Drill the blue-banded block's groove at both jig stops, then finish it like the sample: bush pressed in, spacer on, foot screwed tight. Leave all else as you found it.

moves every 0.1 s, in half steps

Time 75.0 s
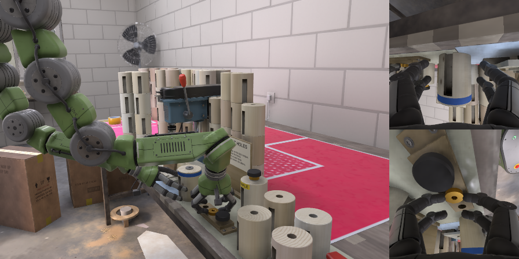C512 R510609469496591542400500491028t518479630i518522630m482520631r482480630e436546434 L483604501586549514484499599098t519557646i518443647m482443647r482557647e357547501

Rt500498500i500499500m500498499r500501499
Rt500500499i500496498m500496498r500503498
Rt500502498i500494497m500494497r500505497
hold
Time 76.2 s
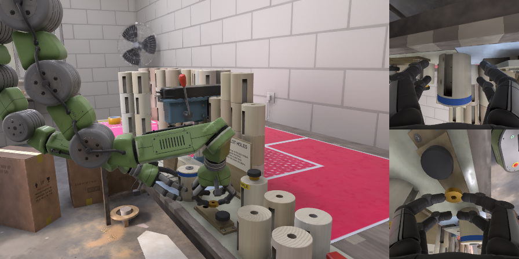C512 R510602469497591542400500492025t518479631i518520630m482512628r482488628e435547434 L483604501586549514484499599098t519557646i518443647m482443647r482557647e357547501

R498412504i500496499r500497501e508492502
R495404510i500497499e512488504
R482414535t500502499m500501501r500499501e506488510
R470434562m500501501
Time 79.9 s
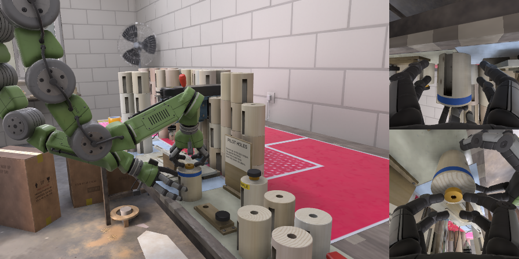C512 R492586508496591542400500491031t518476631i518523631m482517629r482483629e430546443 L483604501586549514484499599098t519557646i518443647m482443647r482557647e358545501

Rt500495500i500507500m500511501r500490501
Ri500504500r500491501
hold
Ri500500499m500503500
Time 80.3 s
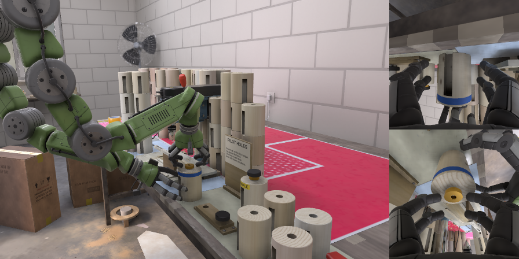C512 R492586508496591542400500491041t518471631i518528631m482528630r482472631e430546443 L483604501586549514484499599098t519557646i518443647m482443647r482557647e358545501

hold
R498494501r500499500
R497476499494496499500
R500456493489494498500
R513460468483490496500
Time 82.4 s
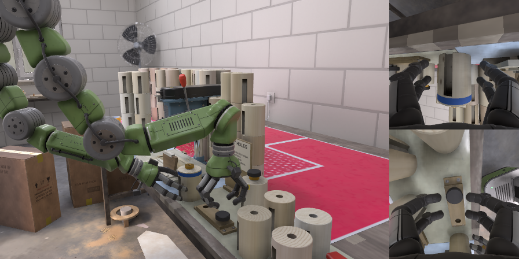C512 R517599452499600500407499464041t518471631i518528630m482528630r482472631e442543437 L483604501586549514484499599098t519557646i518443647m482443647r482557647e358545501

hold
hold
hold
hold
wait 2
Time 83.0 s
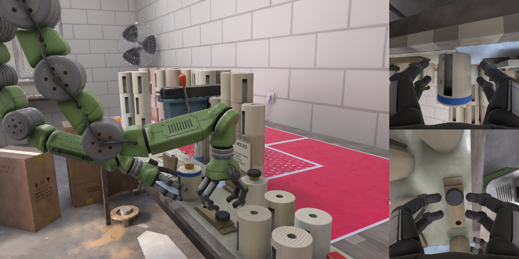C512 R516600452500600500407500464041t518471631i518528630m482528630r482472631e441544437 L483604501586549514484499599098t519557646i518443647m482443647r482557647e358545501

R497520499
R496540500500498500500
R496542500
R497532499
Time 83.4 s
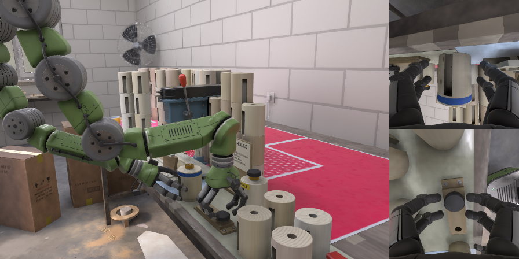C512 R516607452499600500407499464041t518471631i518528630m482528630r482472631e441544437 L483604501586549514484499599098t519557646i518443647m482443647r482557647e358545501

R497518499
hold
hold
hold
Rt500506499i500495500m500495500r500505500
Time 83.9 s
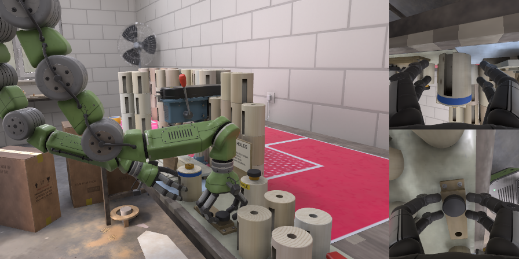C512 R516609452500600500407500464041t518471631i518528630m482528630r482472631e441544437 L483604501586549514484499599098t519557646i518443647m482443647r482557647e358545501

hold
Rt500505500m500495500r500505500
Rt500502500i500495500m500495500r500505500
Rt500501500i500495500m500495500r500505500
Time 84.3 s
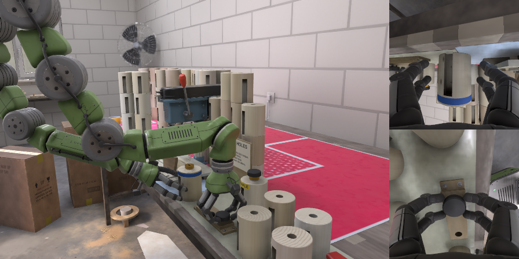C512 R516609452500600500407500464030t518477631i518523630m482523630r482477631e441544437 L483604501586549514484499599098t519557646i518443647m482443647r482557647e358545501

Rt500502500m500495500r500505500
Rt500503500i500498500m500495500r500502500
Rt500504500i500501500m500501500r500500499
Rt500500499i500498499m500498499r500503498
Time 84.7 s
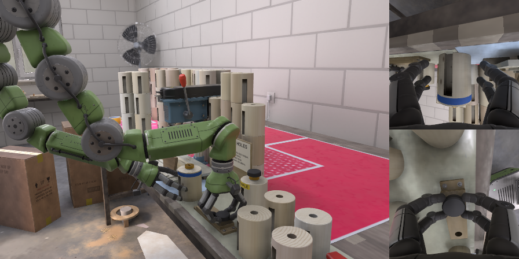C512 R516609452500600500407500464026t518479631i518521631m482520631r482479631e441544437 L483604501586549514484499599098t519557646i518443647m482443647r482557647e358545501

Rt500501498i500494497m500494497r500507497
Rt500502498i500491496m500492496r500508497
Ri500493497m500493497
Ri500494498
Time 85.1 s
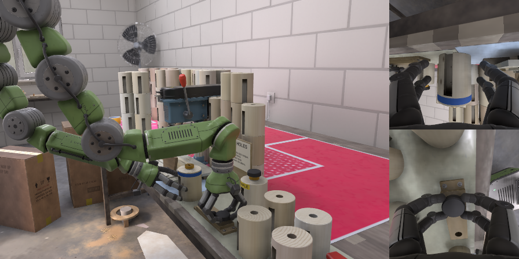C512 R516609452500600500407500464024t518479630i518519630m482518630r482480630e441544437 L483604501586549514484499599098t519557646i518443647m482443647r482557647e358545501

Rt500503499
hold
Ri500494498
R497488499
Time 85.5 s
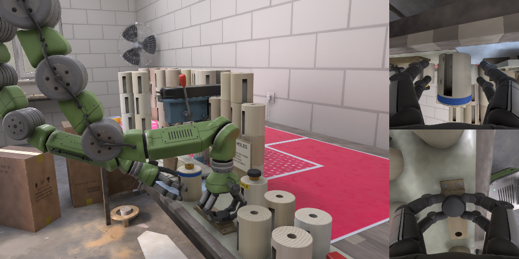C512 R516609452500600500407500464024t518479630i518519630m482518630r482480630e441544437 L483604501586549514484499599098t519557646i518443647m482443647r482557647e358545501

R497470499t500504498m500494498r500508497
R498448501500494500500i500493497
R498426501500482500500
R498410504500470500500m500493497r500508497
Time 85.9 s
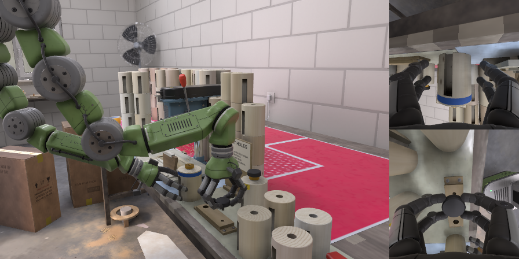C512 R516597453500600500410500455024t518479630i518519630m482518630r482481630e441544437 L483604501586549514484499599098t519557646i518443647m482443647r482557647e358545501

R494400506500462500500t500504498i500491496m500492496r500509496
R488406522500458500500
R476424548501452502500
R465450572499450503500i500492497
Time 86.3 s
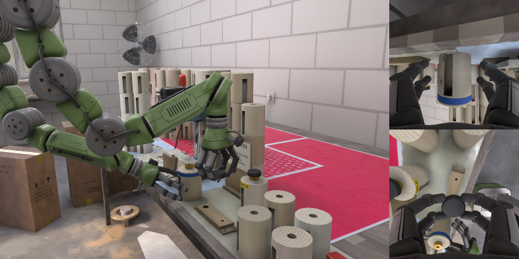C512 R514580458501600500427501432023t518479630i518519630m482518629r482481630e442542439 L483604501586549514484499599098t519557646i518443647m482443647r482557647e358545501

R459476588498452501500
R454494596498456501500
R452500597501456502500
R452500597501456502500
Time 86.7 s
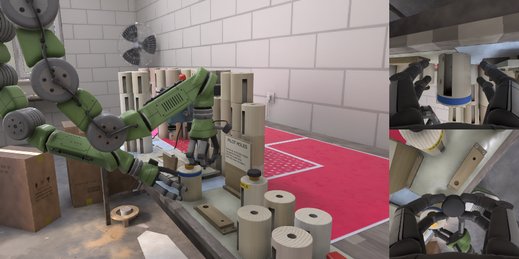C512 R503577480500600499458500409023t518479630i518519630m482518629r482481630e439541446 L483604501586549514484499599098t519557646i518443647m482443647r482557647e358545501

R452500597501456502500
R455500590503460501500
R461500580503466501500
R469502563500474500500
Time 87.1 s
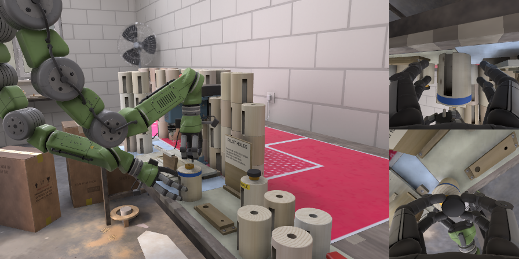C512 R495578499500600499486500401023t518479630i518519630m482518629r482481630e438540453 L483604501586549514484499599098t519557646i518443647m482443647r482557647e358545501

R479504542500484500500
R488504522503492501500
R494500509
hold
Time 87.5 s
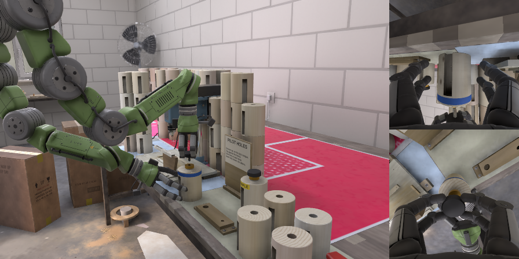C512 R493579504500600500491500400023t518479630i518519630m482518629r482481630e437540456 L483604501586549514484499599098t519557646i518443647m482443647r482557647e358545501

hold
hold
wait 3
R500508496499500498500 L506498501t500497500i500501500
R498516494 L514498503t500493501i500506501m500506501r500494501
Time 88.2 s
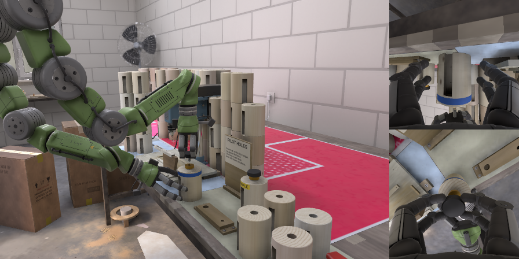C512 R493580503500600500491500400023t518479630i518519630m482518629r482481630e437541455 L484604501586549514484499599097t519557646i518443647m482443647r482557647e358545501

R498516497 L517500504t500498500i500502500m500501500r500499500
R499512498 L517500504t500499500i500502500m500502500r500498500
R497510499 L517500504t500496500i500506500m500506500r500494500
R497508499 L517496504t500493500i500509500m500510500r500491500
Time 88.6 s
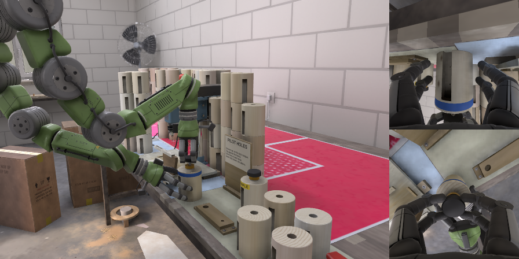C512 R493583503500600500491500400023t518479630i518519630m482518629r482481630e436541455 L487605502586549514484499599091t519553647i518446647m482446647r482555647e363544501

R497508499 L515498505498500501500t500502500i500498500m500499500r500501500
R497508499 L515498505m500495499r500504499e517502501
R497506499 L508500502
hold
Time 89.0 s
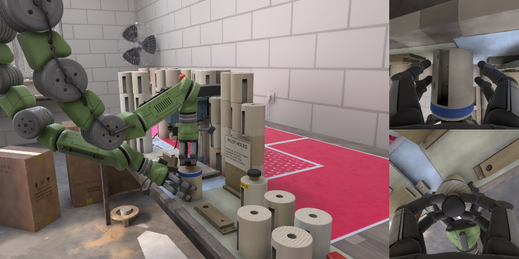C512 R493585503500600500491500400023t518479629i518519630m482518629r482481630e436543454 L491605503585550514484500599092t519554647i518446647m482447647r482553647e366545501

Rt500503499i500493497m500494498r500507498 Lm500499500
Rt500502499i500495498m500496499r500506499 Lr500501500
hold
Rr500506498
Rt500503499i500493497m500494498r500507497 Lt500497500i500501500m500503500r500497500
Rt500505498i500491496m500492497r500510496 Lt500495500i500503500m500505500r500495500
R500498500500504500500m500492496 Lr500495500
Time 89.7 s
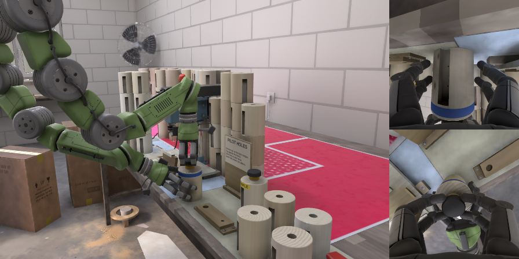C512 R493585503500600500491500400023t518479630i518519630m482518630r482481630e436543454 L491605503586550514484500599090t519552647i518446647m482448647r482552646e366544501

R500498500500528500500 Li500504500m500505500r500495500
R497498499499556498500 Li500504500m500505500r500495500
R497498499499582498500 Lt500499500m500505500r500495500
R497498499500602500500i500490495m500491496 Lt500498500i500504500m500500501r500495500
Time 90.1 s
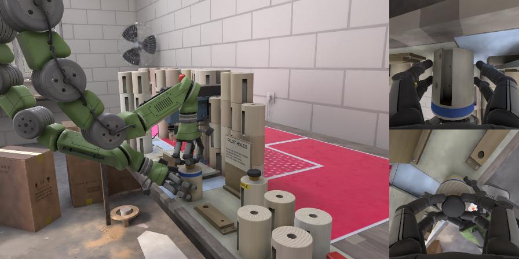C512 R493585503500600499446500416023t518479630i518519630m482518630r482481630e436542454 L491605503586550514484500599082t519549647i518451647m482451646r482547646e366544501

R497498499500610500500t500506497i500489494m500490495r500512495 Lt500497500i500504500m500499500r500495500
R497498499500612500500t500507497i500487494m500488495r500513494 Lt500496500i500504500r500499500
R497498499500610500500t500508496i500487493m500488494r500514493 L497500499i500499500m500499500r500501500
R499498498500610500500 L497502499t500497500
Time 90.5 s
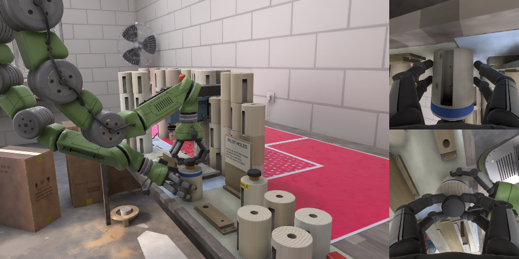C512 R493585503500600500401500484022t518480630i518518630m482517630r482481630e436541454 L491605503586550514484500599078t519545647i518451647m482450647r482546646e366544501

R499498498499612498500
R497498499499612498500 Lt500497500
R496498500502612499500e499500498 Lt500496500i500499500
R496498500502610499500 L498498501t500496500m500499500
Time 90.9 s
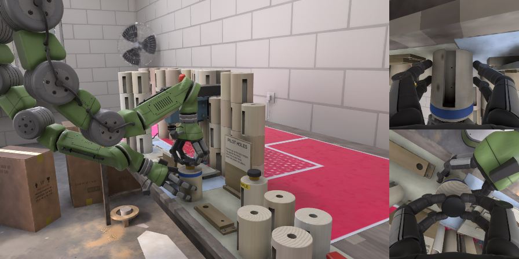C512 R493585503500600500423500563022t518480629i518518629m482517629r482481630e436540454 L491605503585550514484500599077t519543647i518450647m482449647r482546646e366545501

R497498499500610500500 Lt500498500i500505500m500505500r500495500
R498498501500610500500 Lt500492499i500516499m500516500r500485499
R497498499500612500500 Lt500485498i500526498m500525498r500476497
R497498499500612500500e499496498 Lt500483497i500527497m500526497r500476496
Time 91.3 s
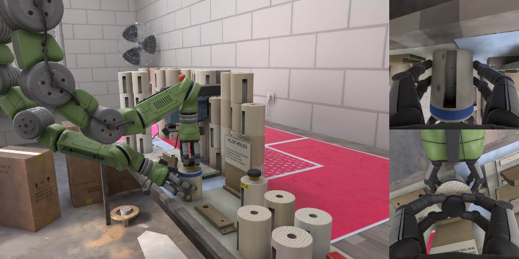C512 R493585503500600500495500600022t519480629i518518629m482517629r482481630e435538454 L491605503585550514484500599073t519542647i518452647m482451647r482543646e366545501

R497498499499610498500 Li500525497
R497498499499610498500 Lm500524498
R497498499502612499500
R497498499502612499500e499496498
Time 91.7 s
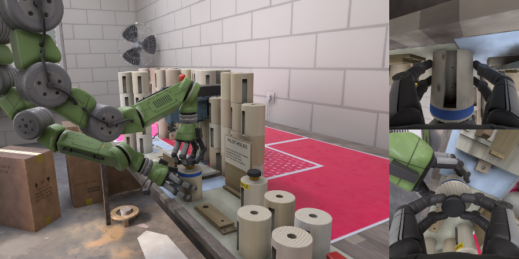C512 R493585503500600500571500570022t519480629i518518629m482517629r482481630e435537454 L491605503585550514484500599073t519542647i518453647m482452647r482543646e366545501

R497498499500610500500
R497498499500610500500
R496498500501612497500
R496498500501612497500e497492499
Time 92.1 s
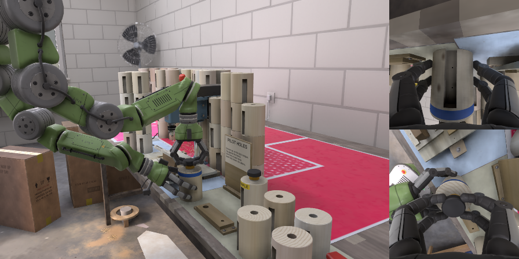C512 R493585503501600499600499494022t518480629i518518629m482517629r482482630e435535453 L491605503585550514484500599073t519542647i518453647m482452647r482543646e366545501

R497498502500610500500
R498498501500610500500
R498498501502612499500e500492500
R498498501502608499500
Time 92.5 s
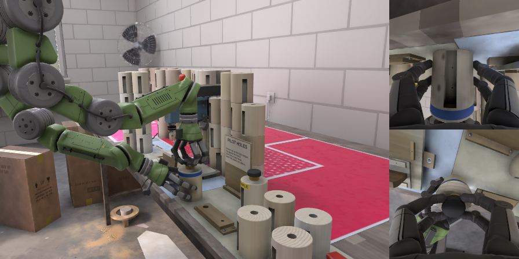C512 R493585503500600500563500422022t518480629i518518629m482517629r482482630e435533453 L491605503585550514484500599073t519542647i518453647m482452647r482543646e366545501

R498498501499592498500
R498498501499570498500
R497498502500540500500
R498498501500514500500
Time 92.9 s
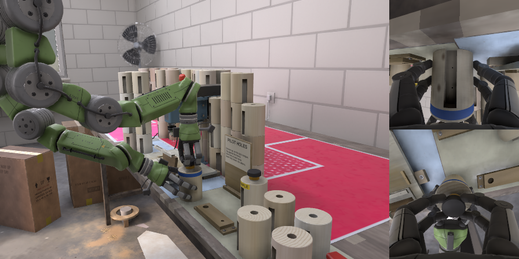C512 R493585503500600499525499403022t518480629i518518629m482517629r482482630e435531453 L491605503585550514484500599073t519542647i518453647m482452647r482543646e366545501

R498498501
hold
R498498501502500499500t500505498i500490495m500491496r500510496
R498498501502506499500t500502499i500496499m500497499r500504499
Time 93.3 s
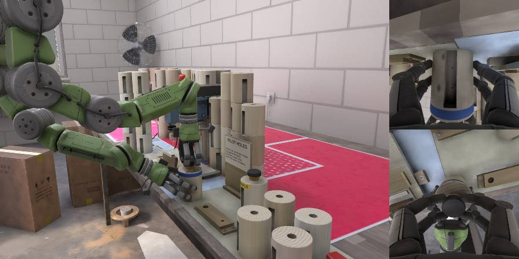C512 R493585503500600500522500403022t519480629i518518629m482517629r482481630e434531453 L491605503585550514484500599073t519542647i518453647m482452647r482543646e366545501

R499498498t500499500i500501500m500500501r500500501
R499498498498478501500t500499500m500501500r500499500
R500500500498444501500t500498500i500501500m500501500r500498500e505512504 Le500498500
R498500501500414500500t500497499i500502499m500502499r500498499
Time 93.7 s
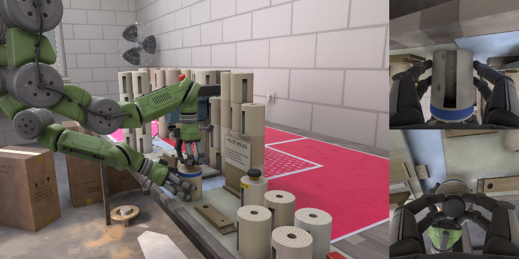C512 R493585502500600500546500411026t519478629i518521630m482519630r482479630e435532453 L491605503585550514484500599073t519542646i518453647m482452647r482543646e366545501

R497498499500396500500t500496500i500503500m500504500r500497500
R498498501500388500500t500496500i500503500r500497500
R498498501500388500500t500498500m500503500r500498500
R497498499500388500500t500500501m500502500
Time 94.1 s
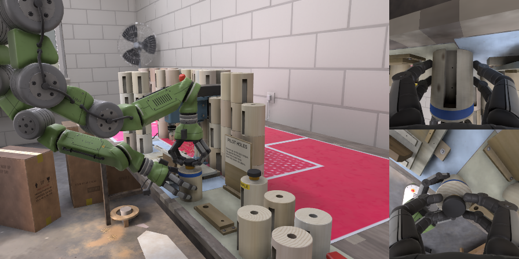C512 R493585503500600500597500475033t519474629i518524630m482523630r482476630e435534453 L491605503585550514484500599073t519542646i518453647m482452647r482543646e366545501

R497498499500388500500m500502500r500499500
R497498499500388500500i500501501
R497498499500388500500
R497498499500388500500
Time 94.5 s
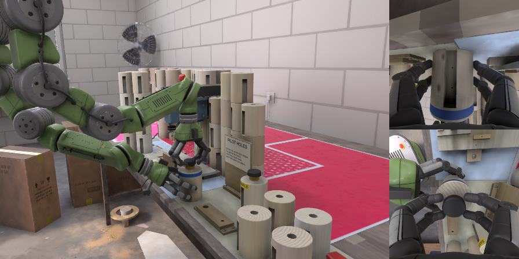C512 R493585503500600500588500547033t519475630i518524630m482524630r482476630e435536453 L491605503585550514484500599073t519542646i518453647m482452647r482543646e366545501

R497500499498388501500
R497498499498388501500
R497498499500388500500
R497498499500388500500
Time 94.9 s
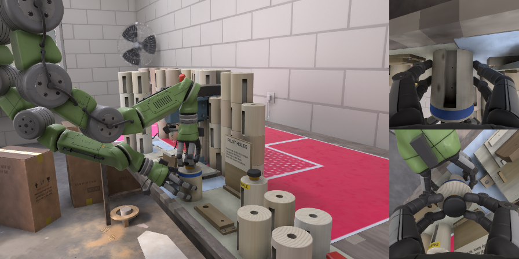C512 R493586502500600500513500599034t519475630i518525631m482524630r482476630e435537453 L491605503585550514484500599073t519542646i518453647m482452647r482543646e366545501

R497498499500388500500
R498498501500388500500
R498498501500388500500
R497498499498388501500
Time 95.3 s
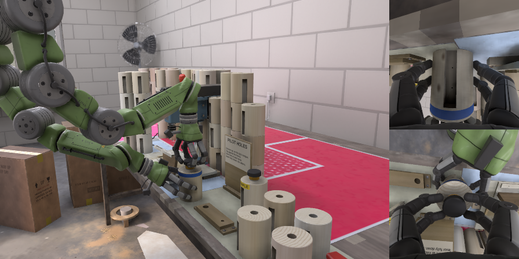C512 R493585503500600500434500575034t519475630i518525631m482524630r482476630e435539454 L491605503585550514484500599073t519542646i518453647m482452647r482543646e366545501

R497498499500386500500
R497498499500386500500
R497498499500388500500
R497498499500388500500
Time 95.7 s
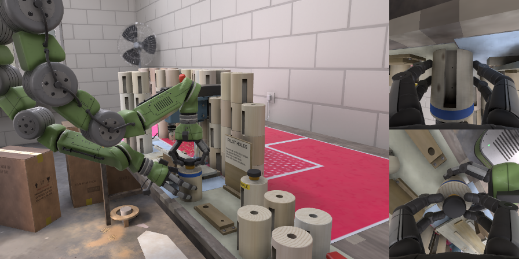C512 R493585502500600500400500500034t519475630i518525631m482524630r482476630e436540454 L491605503585550514484500599073t519542646i518453647m482452647r482543646e366545501

R497498499500388500500
R498498501500388500500
R498498501500388500500
R497498499500388500500
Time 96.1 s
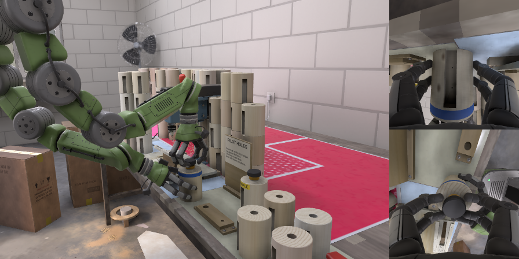C512 R493585503500600500434500425034t519475630i518525631m482524630r482476630e436541454 L491605503585550514484500599073t519542646i518453647m482452647r482543646e366545501

R497498499500392500500
R497498499500408500500
R497498499500428500500
R497498499499458498500
